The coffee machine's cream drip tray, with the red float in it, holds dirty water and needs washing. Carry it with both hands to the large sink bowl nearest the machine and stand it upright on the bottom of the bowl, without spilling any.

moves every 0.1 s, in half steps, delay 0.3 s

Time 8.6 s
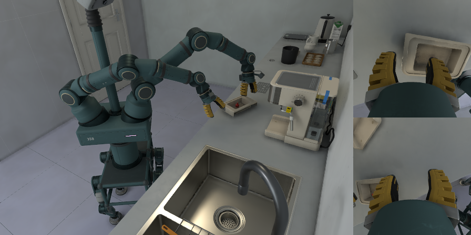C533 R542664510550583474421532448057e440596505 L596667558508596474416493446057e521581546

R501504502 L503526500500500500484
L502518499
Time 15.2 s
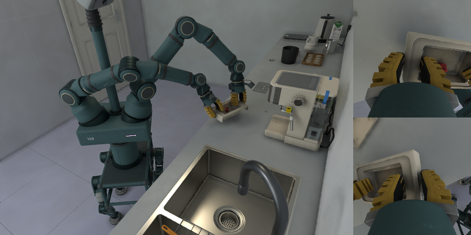C533 R542667511549584474420531449032e441599506 L576667533509596475416493446030e507565543

R484498470 L483498465e495490474
R480498462502502499500 L479498458
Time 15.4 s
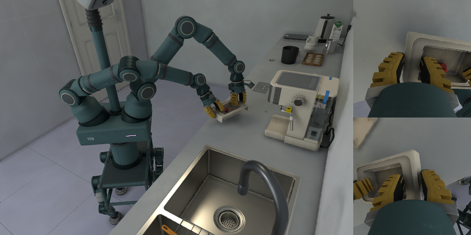C533 R542667510549584474420531449032e440598505 L575667532509596475416493446030e507565542

R479498458502504499500 L479498450500504500500
R477498452502506499500 L479498440498506501500
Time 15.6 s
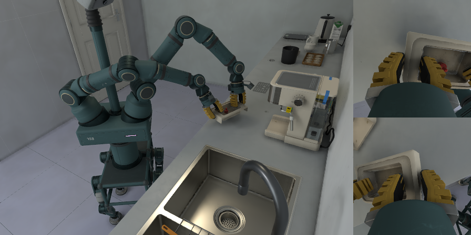C533 R541667507549583474420531449032e440597503 L574667529509596475416493446030e507564540

R474496444502508499500 L477498432498508501500
R472496438502510499500e479478476 L476498425500510503500
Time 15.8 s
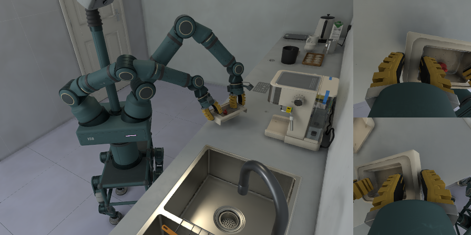C533 R538667503549583474420531449032e438595500 L572667525508596475416493446030e506563537

R474496431502510499500 L478498418500512503500
R475496426499512498500 L478498411498512501500
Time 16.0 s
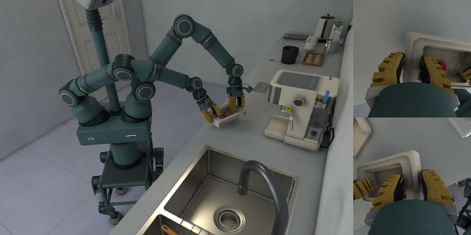C533 R536667498548583473419531451032e436593497 L570667519508596475415493448030e504561535

R475496423499512498500 L480496406500512500500
R478496423502512499500 L481496408500512500500
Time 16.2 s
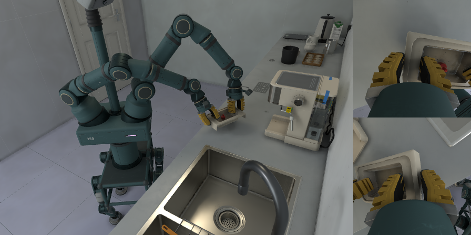C533 R533666492547583472417531454032e434590495 L567666511507596474413493451030e504561533

R481496424502512499500 L484498406498512501500
R482498422502512499500 L486498404498512501500
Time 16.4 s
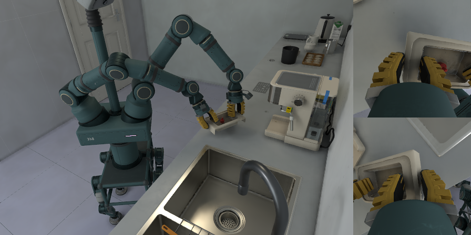C533 R530666484546583469415531457032e432589492 L565666502506596474411493455030e504561530

R484496421502512499500 L487496403498512501500e518514478
R485496423502512499500 L487496406498512501500e521516478
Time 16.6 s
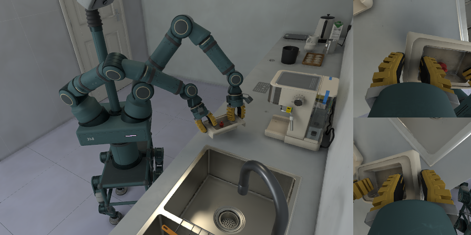C533 R527666476545583467413531461032e430588488 L563666492505596474409493458030e504561528

R488496420499512498500 L490498403498512501500e522520473
R489498422499512498500 L491498405498512501500
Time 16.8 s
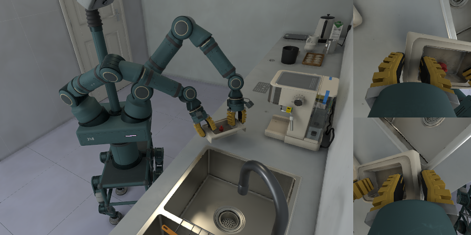C533 R525666467543583466412531465032e428589484 L562666482504596474407493463030e505562525

R492498422502512499500 L491498405500512500500
R492496422502510499500 L494496405500512500500
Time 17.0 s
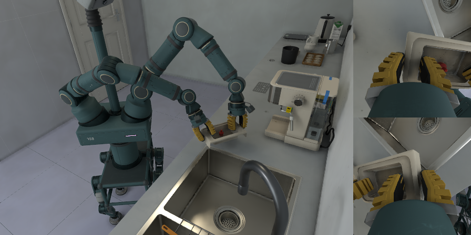C533 R523665459542583464410531469032e426589481 L561665472502596474406493467030e507563522

R494496421500512497500 L494498403498512501500
R497498421499512498500 L496498404498512501500
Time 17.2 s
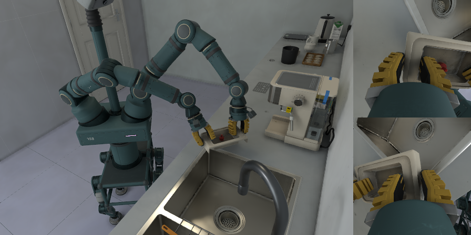C533 R522665451540583462409531473032e425591478 L560665462501596473405493471030e509566519

R496496424499510498500 L497498408498512501500e522536457
R497498426500510497500 L495498410498512501500e521540455
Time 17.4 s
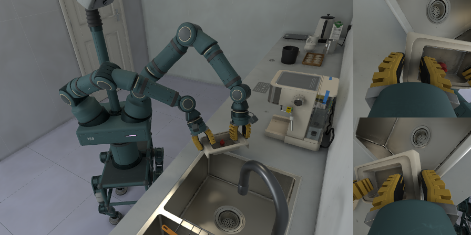C533 R521665443538584461408531477032e424593474 L559665453500597474403493475030e511568514

R498504433502510499500 L497504418500510500500e518538455
R500510439502508499500 L497510426500508500500
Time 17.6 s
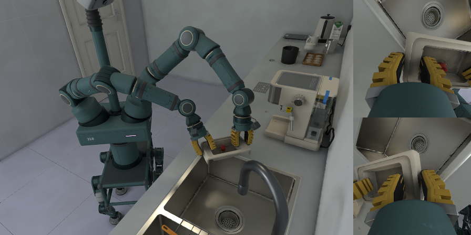C533 R520664434537583459407531480032e424597472 L559664443499596474402493479030e513571509

R501516443499506498500 L498518433498506501500
R500526452499504498500 L498528443498504501500
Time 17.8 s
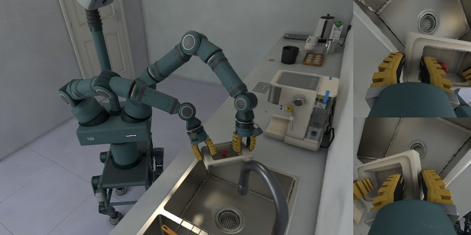C533 R520664426535583457406531484032e424600469 L559664433498596474402493483030e515575505

R501536459 L498538453498504501500
R503546465500502497500 L497546461
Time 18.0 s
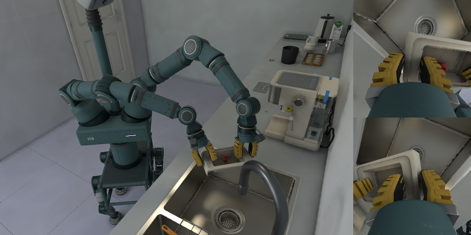C533 R519665419534584457406531487032e425605468 L559665425497597474401493486030e517579500

R503558475 L499556473
R502564483 L498566481
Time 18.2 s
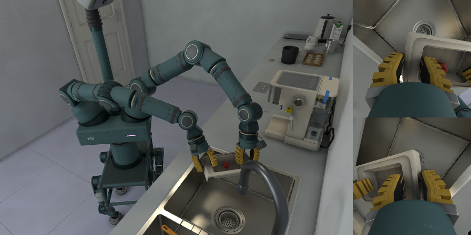C533 R519668414533583456406531489032e426610467 L559668419497596474401493488030e518584495

R503576490 L499578488
R502578496 L499580496e520552487
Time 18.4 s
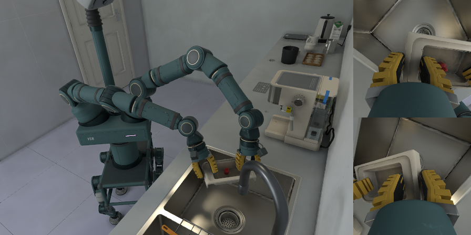C533 R519672410533583456406531489032e427616466 L559672415496596474401493489030e519588491

R503578500 L497578500
R501570502 L498570501500500503500
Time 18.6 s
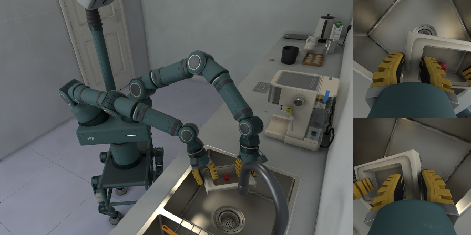C533 R519679408533583456406531489032e428622466 L559679413496596474401493489030e520592489

R501558502 L498560501
R503548500 L500550500
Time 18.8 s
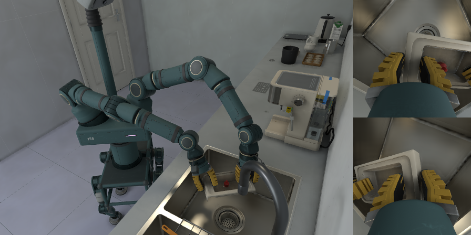C533 R519688408533583456406532489032e429628466 L559688412496596474401493489030e522597487

R503536500 L500538500
R501528502 L498528501
